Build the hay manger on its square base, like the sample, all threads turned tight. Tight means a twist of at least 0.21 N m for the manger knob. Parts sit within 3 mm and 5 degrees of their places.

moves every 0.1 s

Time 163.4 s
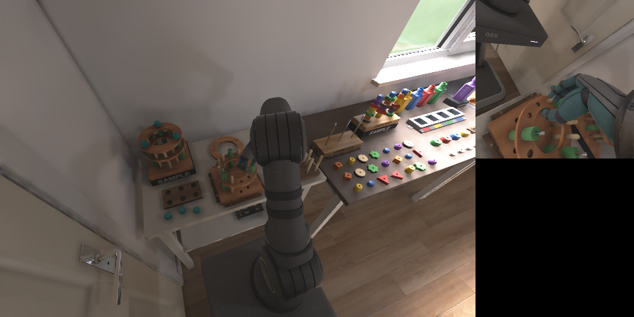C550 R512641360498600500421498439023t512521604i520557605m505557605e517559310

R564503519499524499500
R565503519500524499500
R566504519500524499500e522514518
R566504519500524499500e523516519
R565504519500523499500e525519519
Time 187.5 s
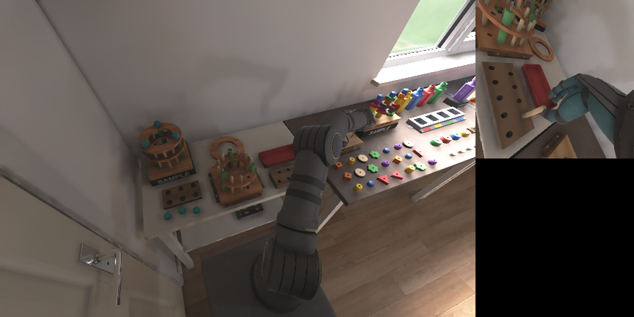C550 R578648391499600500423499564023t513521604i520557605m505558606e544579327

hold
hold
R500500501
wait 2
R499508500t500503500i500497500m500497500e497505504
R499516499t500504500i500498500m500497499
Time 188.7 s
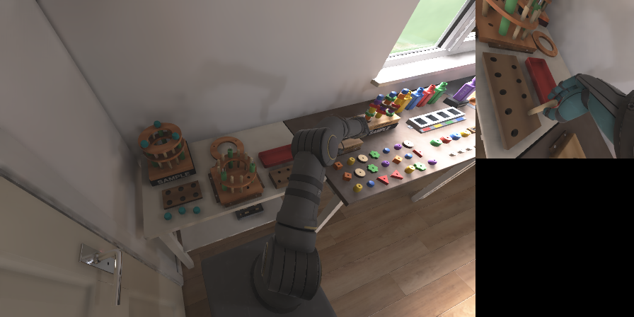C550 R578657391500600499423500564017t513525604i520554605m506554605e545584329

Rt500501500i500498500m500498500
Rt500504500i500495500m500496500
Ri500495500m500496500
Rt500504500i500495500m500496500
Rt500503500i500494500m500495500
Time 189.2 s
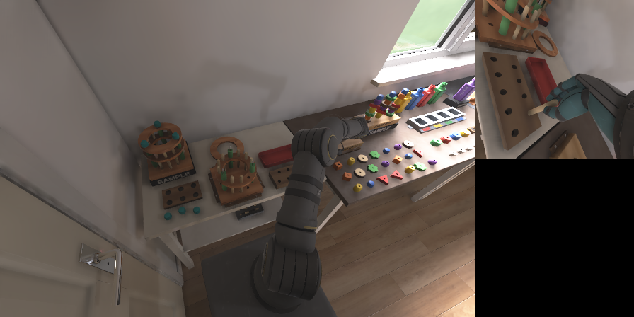C550 R578657391500600499423500564009t513528604i520549606m506550605e545584329

Rt500503500i500494500m500495500
Rt500499500i500494499m499500500
Rt500504499i499498499m499499499
Rt501509497i499498498m499498498
Ri499499499
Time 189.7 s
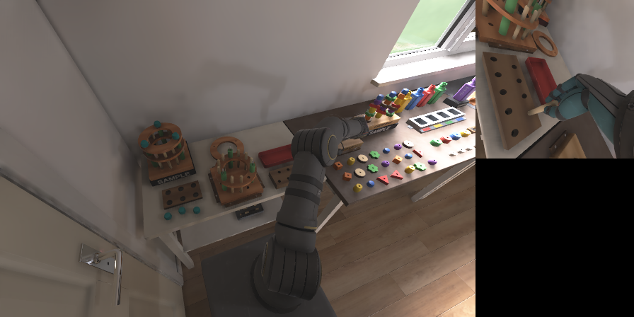C550 R578657391500600499423500564006t512528604i520545606m505548605e545584329

Ri499497499m500497499
hold
hold
R500491500
R499481500
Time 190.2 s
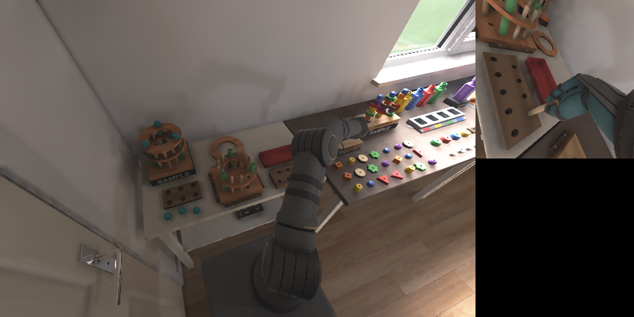C550 R578657391500600499423500564004t513530604i520546606m505548605e545584329

R498465500
R494454498
R483450493500499500500
R469454486500498500500
R454466479501496500500e464460477
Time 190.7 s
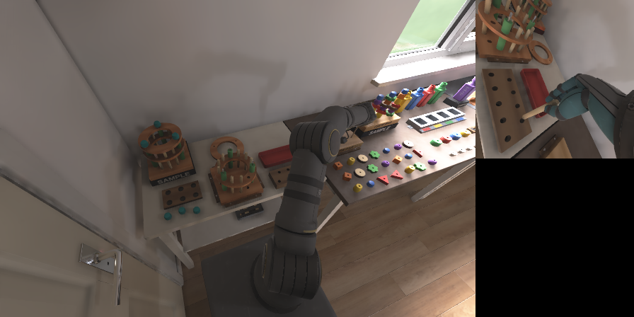C550 R574640389500600500423500564004t513530604i520546606m505548605e540574324

R445478475501495500500i499495498m500496498
R440487473501495501500t501508498m500495498
R438491472500495501500t501509498
R438492472500495501500t501510497m500495498
R437492472500495501500
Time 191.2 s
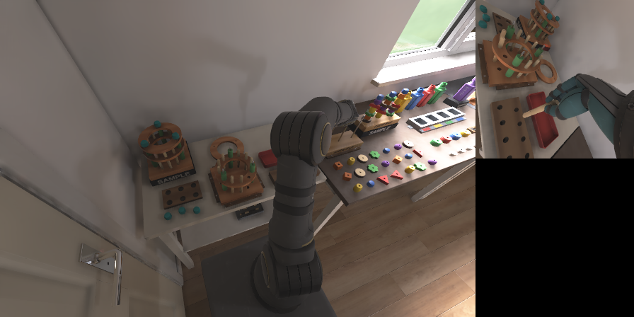C550 R550633379500600502419499558004t513530604i520545605m505548605e526558310

R438491472500495501500i499495498
R438491472500495501500
R438491472500495501500
R439492473501495501500
R443493475501495501500
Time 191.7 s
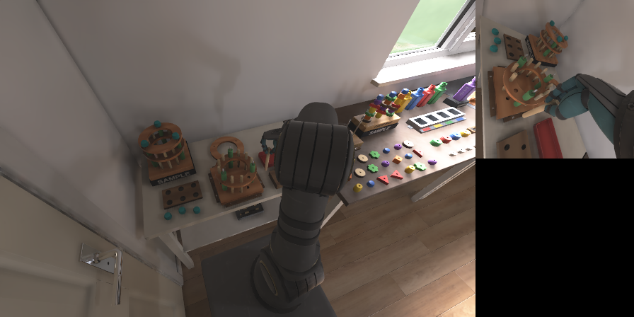C550 R528630369499600502416498554003t513530604i520545605m505548605e525548290

R450494478
R463501484500497500500
R477507490
R489508495
R496505499
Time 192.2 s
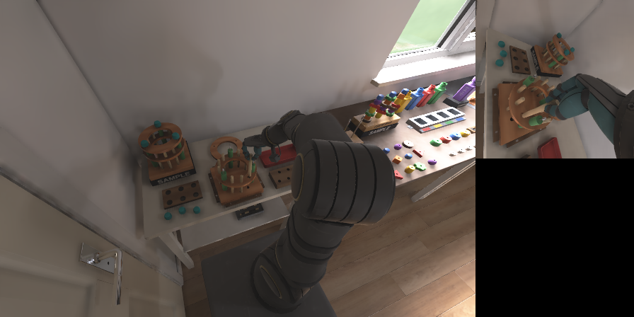C550 R511630361499600503413497550003t513530604i520545605m505548605e528546281

R499502500500500501500
hold
hold
hold
hold
R501501501
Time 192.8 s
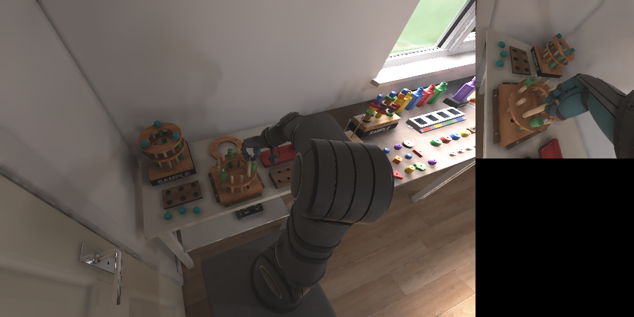C550 R510631361498600503413497550003t513530604i520545605m505548605e528547281

R501502501
R501504501
R501505501
R500505501
hold
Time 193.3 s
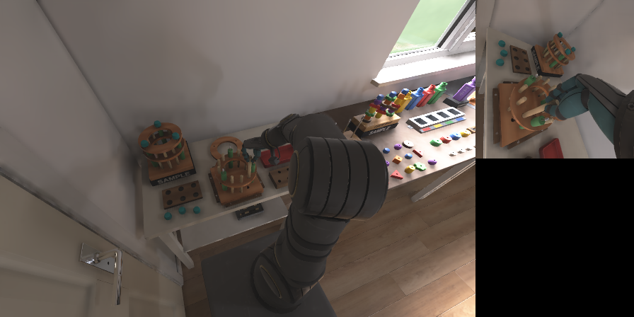C550 R511632361498600503413497550003t513530604i520545605m505548605e527547282

R500502500
hold
hold
hold
R500504501
R500511501
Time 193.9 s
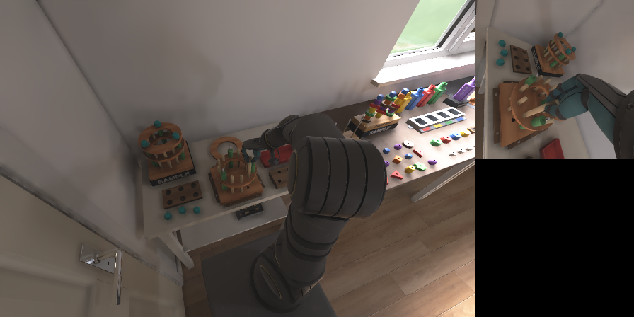C550 R510633361498600503413497550003t513530604i520545605m505548605e527547283

R500523501500500501500
R501533500i498496499m500494497
R501540500e481508529
R501541500
R500535500
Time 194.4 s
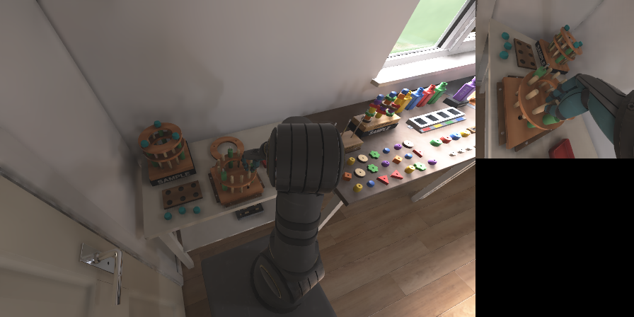C550 R511647361497600503413496550004t513530604i520546606m506548605e521549292

R500526501
R500520501
R501516500
R501511500
hold
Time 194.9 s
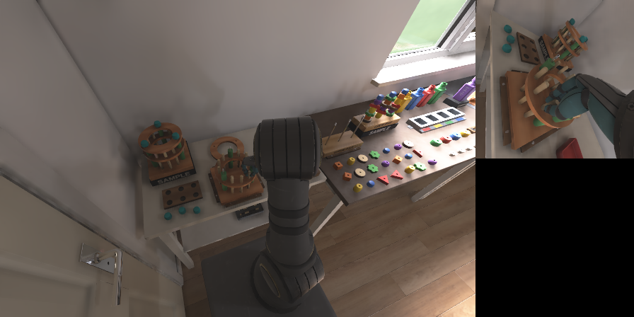C550 R511655361497600503413496550004t513530604i520546606m506548605e518552298

hold
hold
Rt501507498i499496499m499495498
R500500501t500502499i500499499m500498499
Rt500499500i500501500m500501500
Rt500499500i500502500
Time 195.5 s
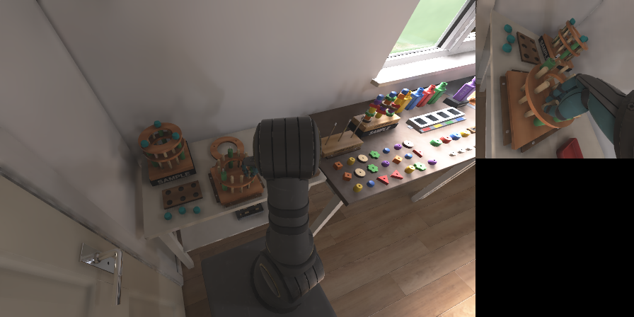C550 R511655361497600503413496550006t513529604i520546606m505548605e518552299

Rt500499500i500502500m500502500
Rt500498500i500502500m500503500
Rt500494500i500507500m500506500
Rt500493500i500509500m500506500
Rt500496500
